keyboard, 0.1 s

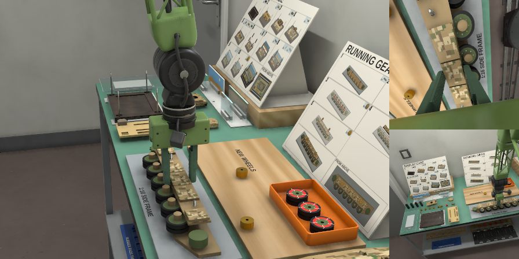R -28 532 997, 0 100 0, -97 0 -25, 42. Base. Camera 580, 0 39 92, 100 0 0

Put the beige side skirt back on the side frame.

> z10
